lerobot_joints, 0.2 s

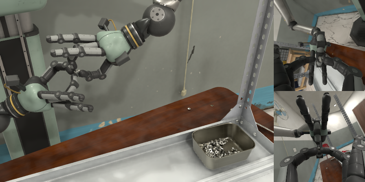R joints 45 37 -109 106 49 28 160, 410 81 985, 27 86 43, 94 -14 -32, 4, tips 0 -13 129, 23 93 137, 0 9 131, -23 96 135. L joints 74 61 -84 114 -47 39 65, 408 80 987, -28 -83 -48, -19 54 -82, 17, tips 0 19 129, 23 -99 132, 0 -16 131, -23 -99 132. Torso joints 726. Camera 990 -105 1313, -72 44 -54, 53 85 0
{"right_j1.pos": 45.4, "right_j2.pos": 36.8, "right_j3.pos": -109.0, "right_j4.pos": 105.9, "right_j5.pos": 49.4, "right_j6.pos": 27.7, "right_j7.pos": 160.4, "right_grip.pos": 3, "right_thumb_x.pos": 0.0, "right_thumb_y.pos": -12.6, "right_thumb_z.pos": 128.8, "right_index_x.pos": 23.0, "right_index_y.pos": 93.2, "right_index_z.pos": 137.0, "right_middle_x.pos": 0.0, "right_middle_y.pos": 9.2, "right_middle_z.pos": 130.6, "right_ring_x.pos": -23.0, "right_ring_y.pos": 96.4, "right_ring_z.pos": 134.6, "left_j1.pos": 73.7, "left_j2.pos": 60.9, "left_j3.pos": -84.3, "left_j4.pos": 114.3, "left_j5.pos": -46.5, "left_j6.pos": 38.9, "left_j7.pos": 65.1, "left_grip.pos": 14, "left_thumb_x.pos": 0.0, "left_thumb_y.pos": 18.9, "left_thumb_z.pos": 128.6, "left_index_x.pos": 23.0, "left_index_y.pos": -99.3, "left_index_z.pos": 132.0, "left_middle_x.pos": 0.0, "left_middle_y.pos": -16.1, "left_middle_z.pos": 130.6, "left_ring_x.pos": -23.0, "left_ring_y.pos": -99.3, "left_ring_z.pos": 132.0, "t1.pos": 725.6}

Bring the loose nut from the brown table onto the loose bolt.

{"right_j1.pos": 45.4, "right_j2.pos": 36.8, "right_j3.pos": -109.0, "right_j4.pos": 105.9, "right_j5.pos": 49.4, "right_j6.pos": 27.7, "right_j7.pos": 160.4, "right_grip.pos": 0, "right_thumb_x.pos": 0.0, "right_thumb_y.pos": -11.5, "right_thumb_z.pos": 127.9, "right_index_x.pos": 23.0, "right_index_y.pos": 96.2, "right_index_z.pos": 135.0, "right_middle_x.pos": 0.0, "right_middle_y.pos": 6.6, "right_middle_z.pos": 129.5, "right_ring_x.pos": -23.0, "right_ring_y.pos": 96.3, "right_ring_z.pos": 134.9, "left_j1.pos": 73.8, "left_j2.pos": 61.1, "left_j3.pos": -84.3, "left_j4.pos": 114.1, "left_j5.pos": -46.7, "left_j6.pos": 39.1, "left_j7.pos": 64.9, "left_grip.pos": 14, "left_thumb_x.pos": 0.0, "left_thumb_y.pos": 18.4, "left_thumb_z.pos": 128.7, "left_index_x.pos": 23.0, "left_index_y.pos": -101.5, "left_index_z.pos": 130.1, "left_middle_x.pos": 0.0, "left_middle_y.pos": -15.7, "left_middle_z.pos": 130.5, "left_ring_x.pos": -23.0, "left_ring_y.pos": -101.5, "left_ring_z.pos": 130.1, "t1.pos": 725.6}
